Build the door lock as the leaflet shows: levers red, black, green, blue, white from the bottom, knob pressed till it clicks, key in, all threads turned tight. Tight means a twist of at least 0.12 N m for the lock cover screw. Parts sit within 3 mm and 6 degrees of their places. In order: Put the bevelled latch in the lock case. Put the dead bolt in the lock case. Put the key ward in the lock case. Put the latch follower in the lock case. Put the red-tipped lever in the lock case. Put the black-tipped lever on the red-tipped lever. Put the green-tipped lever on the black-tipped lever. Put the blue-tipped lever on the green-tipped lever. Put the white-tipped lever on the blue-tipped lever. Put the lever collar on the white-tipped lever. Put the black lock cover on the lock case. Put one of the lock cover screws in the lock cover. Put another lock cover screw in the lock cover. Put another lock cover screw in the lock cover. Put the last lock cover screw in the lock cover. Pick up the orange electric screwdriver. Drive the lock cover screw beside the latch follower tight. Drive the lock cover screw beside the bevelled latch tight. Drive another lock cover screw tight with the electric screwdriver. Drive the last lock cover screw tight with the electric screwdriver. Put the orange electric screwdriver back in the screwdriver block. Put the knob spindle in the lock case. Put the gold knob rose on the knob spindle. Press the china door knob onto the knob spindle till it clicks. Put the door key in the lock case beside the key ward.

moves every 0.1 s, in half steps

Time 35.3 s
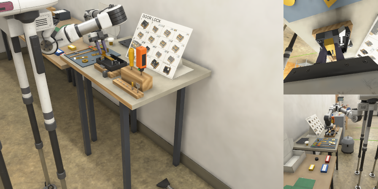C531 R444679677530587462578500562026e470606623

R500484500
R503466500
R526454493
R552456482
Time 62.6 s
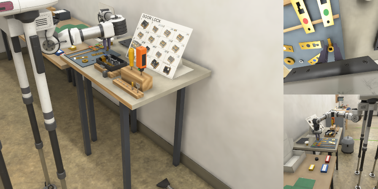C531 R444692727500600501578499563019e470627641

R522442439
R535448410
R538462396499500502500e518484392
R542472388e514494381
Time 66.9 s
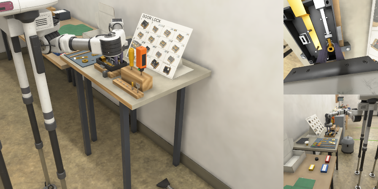C531 R468689664500600500578500562025e467626574

R487442520
R474432543
R453450573
R438480596
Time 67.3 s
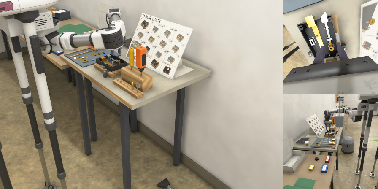C531 R463677673500600500578500562038e470619582

R431500608500498500500
R428506611
R428508611e512504634
R429508610500498500500
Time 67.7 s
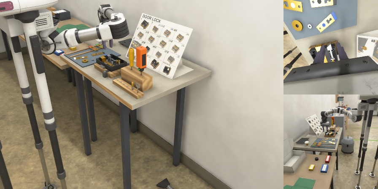C531 R448677696500600500578500563038e474617609

R429508610
R429508610
R429508610
R432514607
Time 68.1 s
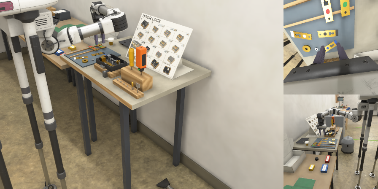C531 R433679719500600499577500564038e470618637

R440532593
R453548573
R474548540
R492536514
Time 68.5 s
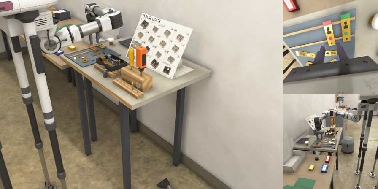C531 R423687734500600499577501564038e464622654

R500518500
hold
hold
R502500501500498500500
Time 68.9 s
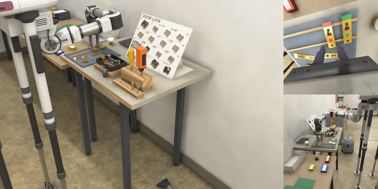C531 R423690734500600500577500564038e464623654

hold
R500500500
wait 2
R503520500500502500500
R506538499
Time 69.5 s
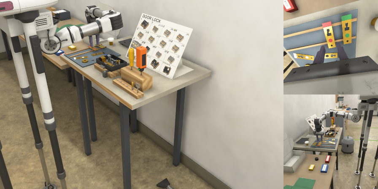C531 R423691734500600500577500564038e464624654

R503538500
R500524500
R500510500
hold
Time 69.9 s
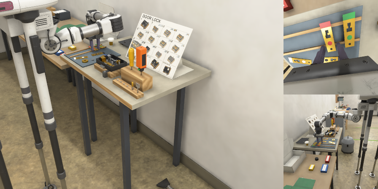C531 R423697734500600500577500564038e464627654

R500500500501500498462
hold
R500500500
hold
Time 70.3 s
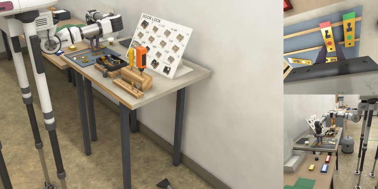C531 R423697734501600500577499564028e464627654

hold
hold
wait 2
R501484498
R503466492
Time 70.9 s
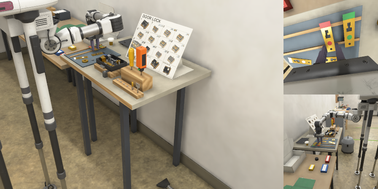C531 R423696734501600500577499564027e464626654

R516448464
R530442432
R545450406499502502500
R552466391
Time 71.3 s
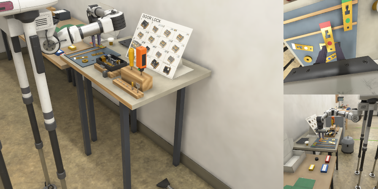C531 R429685722501600501577499563027e469620641

R554476385e530488374
R554476382e521492369
R554476382e512494365
R554478382
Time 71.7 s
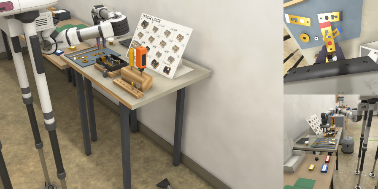C531 R440680698500600501578499563027e474617614

R553478384
R554478385
R555482383
R552492388
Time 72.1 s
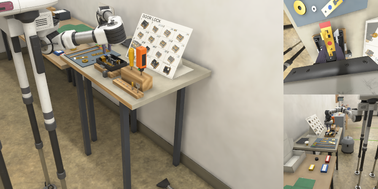C531 R452675674500600500578499563027e470617585

R539516414
R526538444
R513542474
R505530491
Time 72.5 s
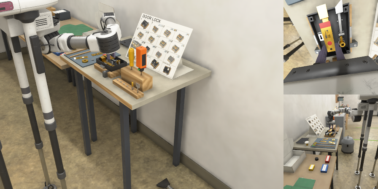C531 R458681660500600500578500563027e465621570

R500514500
hold
hold
R500500500
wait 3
R500504500
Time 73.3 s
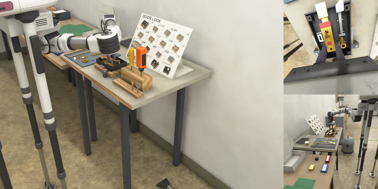C531 R458683660501600500578500563027e465622570

R500508500
R500518500502500501500
R500526500
R500530500
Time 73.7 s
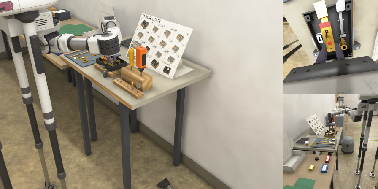C531 R458686660500600500578500563027e465624570

R499528502
R499520502
R500512500
hold
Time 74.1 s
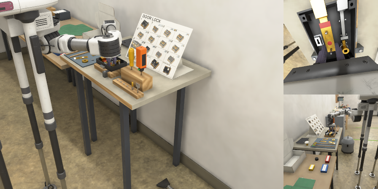C531 R458691660500600500578500563027e466626570

hold
hold
R500500500500500500510
R500500500500500500506
hold
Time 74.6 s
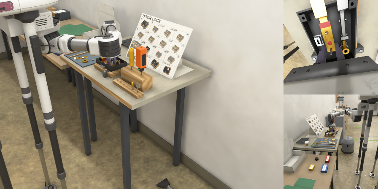C531 R458691660500600500578500563033e466626570

hold
hold
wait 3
R500482500
R499462502500502500505
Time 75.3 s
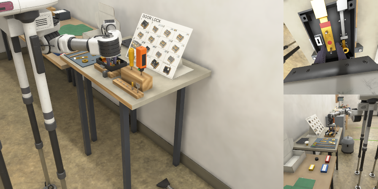C531 R458689660500600500578500563033e465626570

R492440514500514500500
R481430531498528499500
R461452563498556499500
R444484591500580500500e533466607
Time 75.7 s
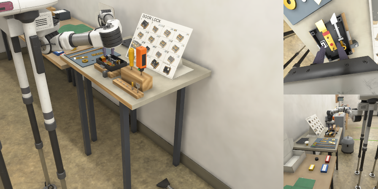C531 R452677670501600500593499538038e467617578

R435508606500594500500
R433516612500600500500
R431518611500602500500
R431518611500602500500
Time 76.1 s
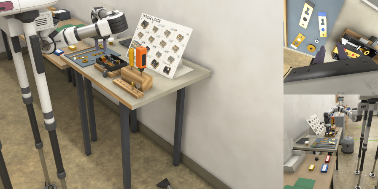C531 R438681693500600500595500469038e472611607

R433522612501600498500
R436528608501594498500
R448540586501578498500
R462550562500560500500
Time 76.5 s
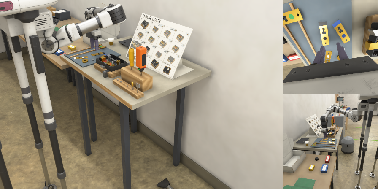C531 R425688713501600499560499420038e469609634

R480548532502534501500
R494536511
R500520500501502498500
hold
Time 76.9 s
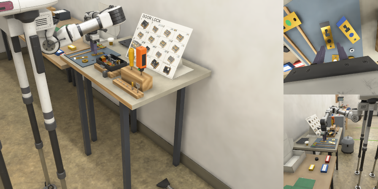C531 R424694716501600500551500414038e468612640

R500500500500500500500
hold
hold
hold
R499510502
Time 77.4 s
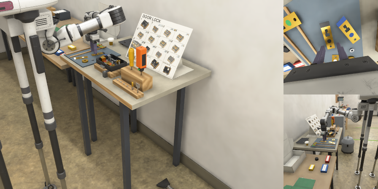C531 R424694716500600500551500414038e468612640

R500518503500498500500
R500522503
R502518501
hold
